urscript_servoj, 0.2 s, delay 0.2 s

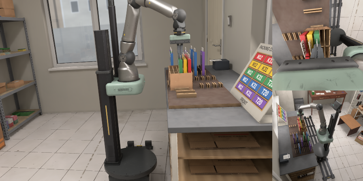R joints 21 10 -18 106 3 64 49, 394 -264 1070, 0 0 -100, -100 -1 0, 1. Torso joints 497. Base. Camera 317 -1680 1251, -13 96 -25, 99 12 -7
servoj([0.3647, 0.1777, -0.3103, 1.8503, 0.0575, 1.1241, 0.8630])
rq_move(253)
set_torso([0.497])
set_base([0.000, 0.000, 0.0000])

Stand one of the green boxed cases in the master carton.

servoj([0.3650, 0.1784, -0.3104, 1.8509, 0.0580, 1.1224, 0.8626])
rq_move(218)
